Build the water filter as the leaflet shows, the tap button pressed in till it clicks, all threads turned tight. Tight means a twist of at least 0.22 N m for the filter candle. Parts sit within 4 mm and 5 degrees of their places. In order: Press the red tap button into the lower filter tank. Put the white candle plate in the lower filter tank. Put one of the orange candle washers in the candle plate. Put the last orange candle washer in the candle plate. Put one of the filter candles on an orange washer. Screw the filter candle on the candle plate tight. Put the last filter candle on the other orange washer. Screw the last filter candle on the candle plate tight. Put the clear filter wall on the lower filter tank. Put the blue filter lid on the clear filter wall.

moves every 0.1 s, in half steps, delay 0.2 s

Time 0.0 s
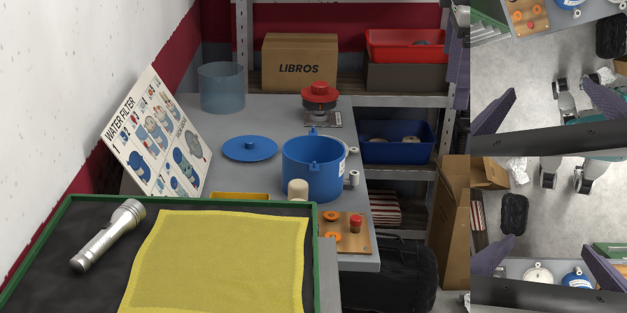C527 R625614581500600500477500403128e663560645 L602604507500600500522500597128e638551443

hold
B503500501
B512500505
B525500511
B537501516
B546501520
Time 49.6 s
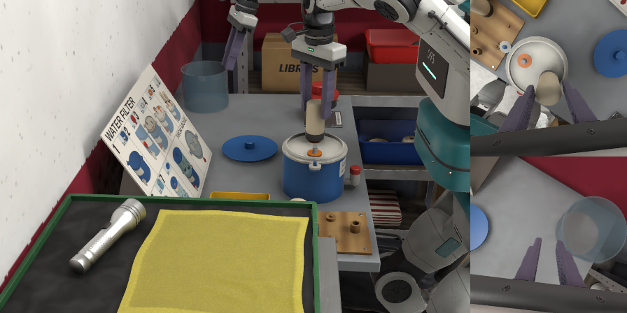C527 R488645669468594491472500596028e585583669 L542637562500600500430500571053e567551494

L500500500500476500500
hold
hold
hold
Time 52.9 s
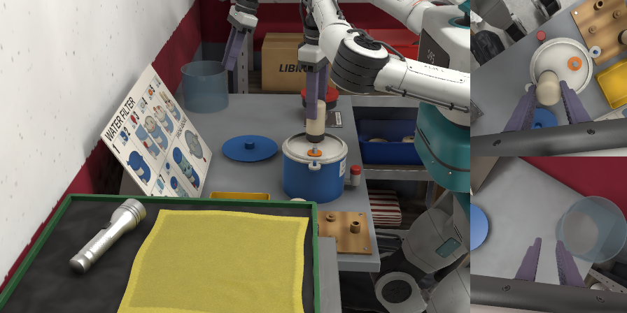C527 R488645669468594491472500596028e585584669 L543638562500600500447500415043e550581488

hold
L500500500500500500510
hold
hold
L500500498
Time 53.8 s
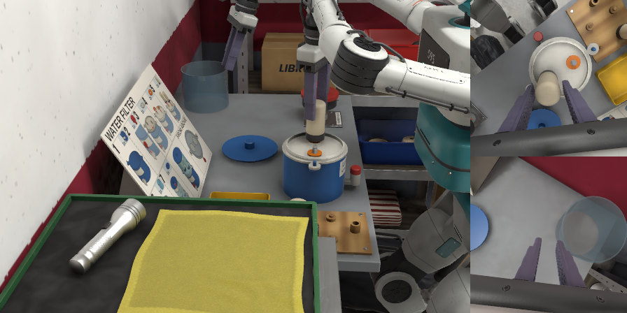C527 R488645669468594491472500596028e585584669 L543638562500600500450500413053e550581488

L500500500500394500500
L500498500500388500500
L500500500500386500500e506482498
L500500500500384500500
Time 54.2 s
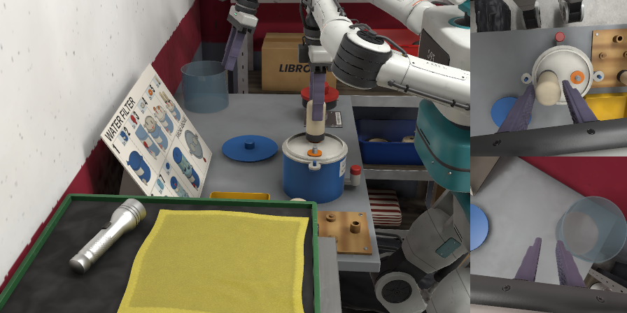C527 R488645669468594491472500596028e585583669 L543638562500600500520500402053e551578488

L500500500500386500500e510474498
L500500500500386500500
L500500500500386500500
L500500500500386500500e512474500
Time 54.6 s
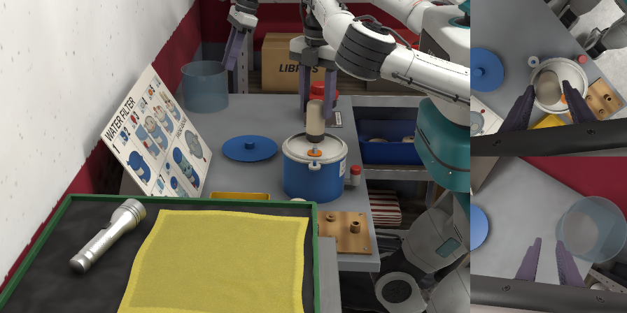C527 R488645669468594491472500596028e585584669 L542638562500600500588500453053e553572488

L500500500500386500500
L500500502500386500500e514472502
L500500500500386500500
L500498500500386500500
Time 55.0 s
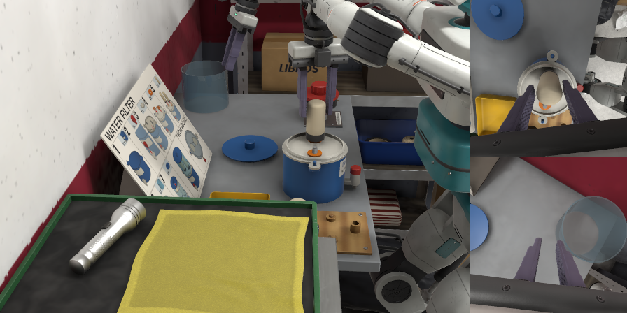C527 R488645669468594491472500596028e585584669 L543638562500600500593500538053e556567488

L500500500500386500500e518470504
L500500500500386500500
L500500500500386500500e520468508
L500500500502386500500
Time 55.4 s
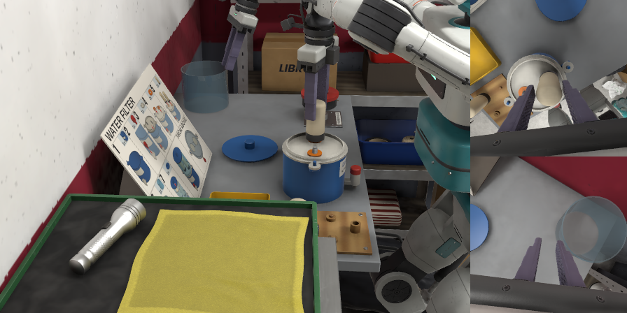C527 R488645669468594491472500596028e585584669 L542638562500600500530500595053e559560490

L500498500502386500500e524470510
L500500500500386500500
L500500502500390500500e526470517
L500500500500418500500
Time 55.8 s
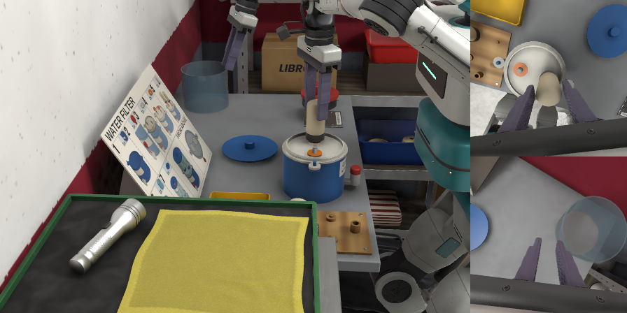C527 R488645669468594491472500596028e585584669 L542638562500600500446500584053e564554492

L500500500500450500485
L500500500500476500500
L500500500500492500500
hold
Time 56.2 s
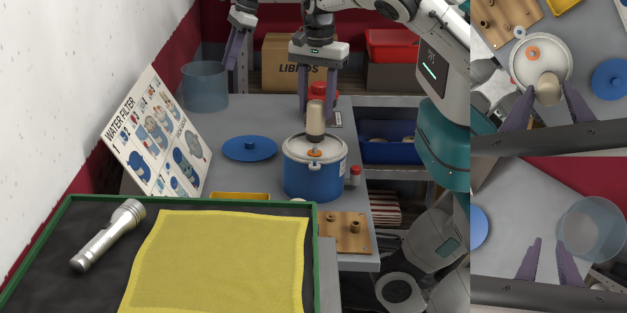C527 R488645669468594491472500596028e585583669 L543638562500600500410500544053e567550494

L500500500
hold
L500500500500506500500
L500500500500534500500
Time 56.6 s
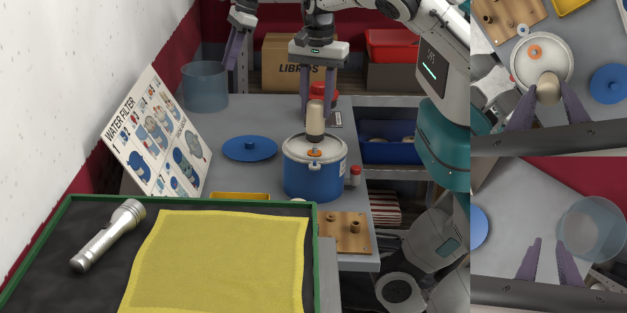C527 R488645669468594491472500596028e585583669 L543638562500600500410500543043e567550494

L500500500500568500500e484516488
L500500500500592500500
L500500500500606500500e476528486
L500500500500614500500
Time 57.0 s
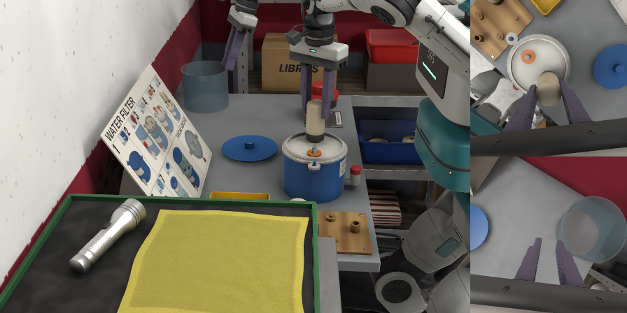C527 R488645669468594491472500596028e585583669 L543638562500600500438500578043e564554492

L500500500500614500500e478530488
L500500500500614500500
L500500500500614500500e482528492
L500500500500614500500
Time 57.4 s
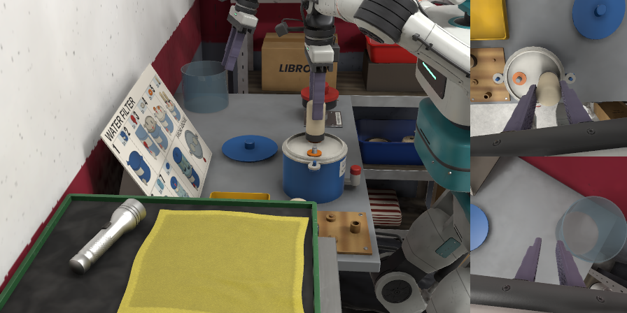C527 R488645669468594491472500596028e585583669 L543638562500600500520500598043e559561489

L500500498500614500500e484528494
L500500498500614500500
L500500498500614500500e488524498
L500500500500614500500
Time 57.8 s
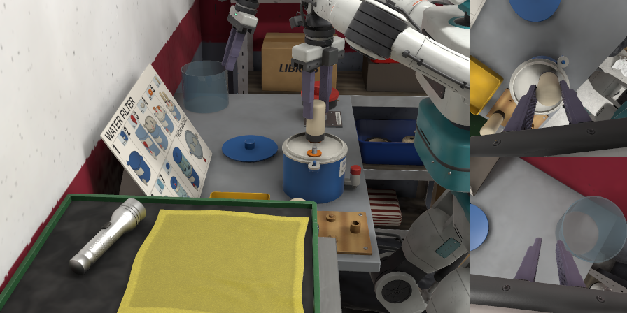C527 R488645669468594491472500596028e585583669 L543638562500600500588500547043e555567488

L500500500500614500500
L500500500500616500500e490522500
L500500498500616500500
L500500498500614500500
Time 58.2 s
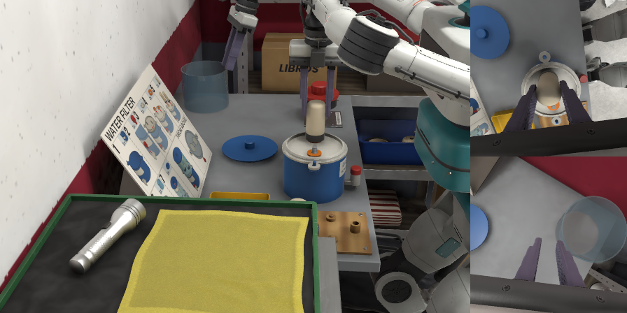C527 R488645669468594491472500596028e585583669 L543638562500600500593500462043e553573488

L498500500500614500500e494518502
L500500500500614502500
L500500500500614502500
L498500500500614500500e494518502
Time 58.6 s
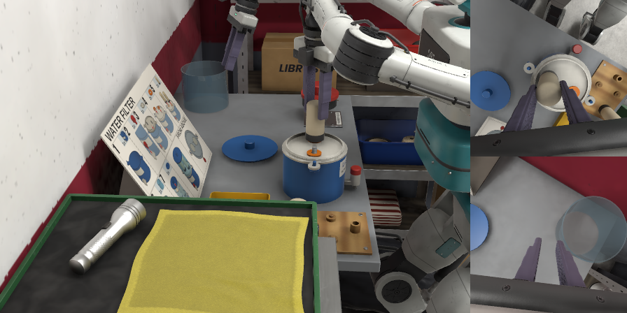C527 R488645669468594491472500596028e585584669 L543638562500600500531500405043e551578488

L498500500500610500500
L500500500500584502500
L500500500500552500500
L500500500500524500500
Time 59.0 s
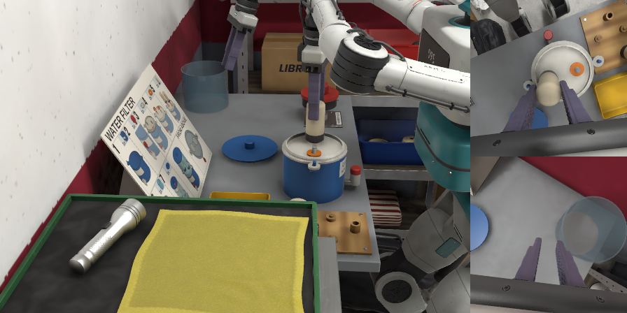C527 R488645669468594491472500596028e585583669 L543638562500600500455500411043e550582488

hold
hold
hold
L500500500500500500510
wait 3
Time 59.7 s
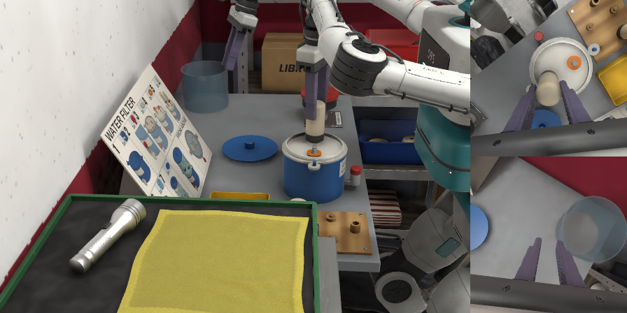C527 R488645669468594491472500596028e585583669 L543638562500600500446500416043e549582488

hold
hold
L500500500500496500500
L500500500500468500500e504488498
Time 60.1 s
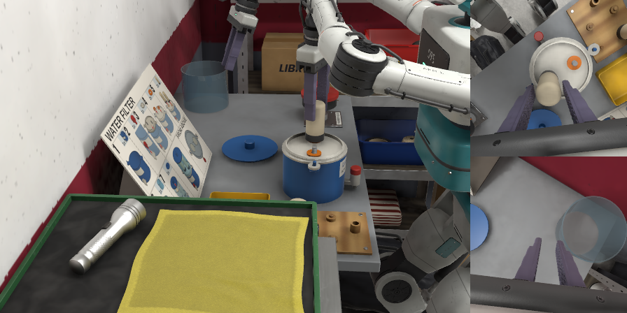C527 R488645669468594491472500596028e585583669 L543638562500600500446500416053e550582488

L500500500500436500500
L500498500500414500500
L500500500500400500500e504484498
L500500500500392500500
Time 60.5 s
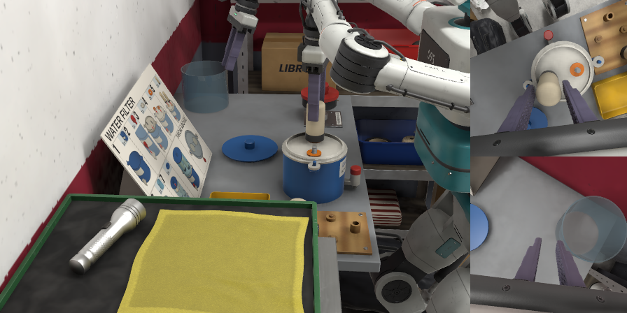C527 R488645669468594491472500596028e585584669 L543638562500600500485500401053e550580488

L500500500500392500500e506480498
L500500500500392500500
L500500500500392500500e508478498
L500500500500392500500
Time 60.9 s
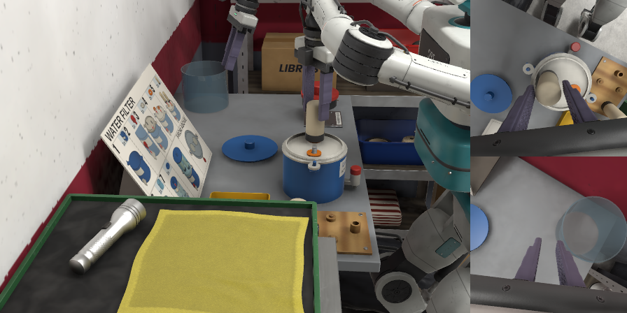C527 R488645669468594491472500596028e585583669 L543638562500600500563500422053e551576488

L500500500500392500500
L500500500500394500500e510476502
L500500500500394500500
L500498500500392500500e512474502
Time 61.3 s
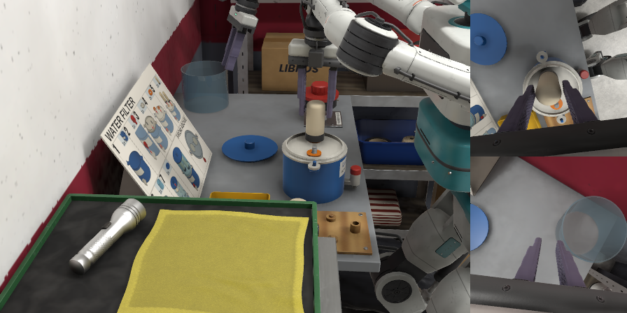C527 R488645669468594491472500596028e585583669 L542638562500600500600500493053e553571488

L500500500500392500500
L500500500500392500500e514474504
L500500500500392500500
L500500500502392500500e516472504
